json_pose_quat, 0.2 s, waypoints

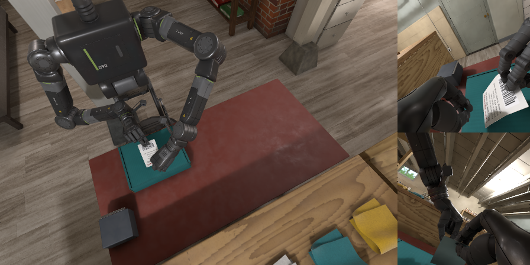R 396 -4 152, 84 18 -51, 53 -3 85, 0, tips 15 38 123, 24 49 125, 6 50 124, -10 42 56, -22 42 51. L 495 16 117, -11 -22 -97, -36 92 -17, 0, tips 14 -42 122, 24 -50 125, 5 -50 125, -10 -42 60, -21 -40 55. Base. Camera 853 83 932, -45 16 -88, 42 91 -5
{"right": {"position": [0.396, -0.004, 0.152], "rotation": [0.282, 0.595, 0.636, 0.404], "gripper": 0.000, "thumb": [0.015, 0.038, 0.123], "index": [0.024, 0.049, 0.125], "middle": [0.006, 0.050, 0.124], "ring": [-0.010, 0.042, 0.056], "little": [-0.022, 0.042, 0.051]}, "left": {"position": [0.495, 0.016, 0.117], "rotation": [0.072, 0.177, -0.977, 0.098], "gripper": 0.000, "thumb": [0.014, -0.042, 0.122], "index": [0.024, -0.050, 0.125], "middle": [0.005, -0.050, 0.125], "ring": [-0.010, -0.042, 0.060], "little": [-0.021, -0.040, 0.055]}, "base": [0.000, 0.000, 0.000]}

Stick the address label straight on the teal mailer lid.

{"right": {"position": [0.399, -0.004, 0.151], "thumb": [0.016, 0.046, 0.121], "index": [0.022, 0.045, 0.123], "middle": [0.006, 0.047, 0.122], "ring": [-0.011, 0.043, 0.056]}, "left": {"position": [0.495, 0.015, 0.117], "thumb": [0.013, -0.043, 0.122], "index": [0.024, -0.049, 0.125], "middle": [0.005, -0.048, 0.125]}}
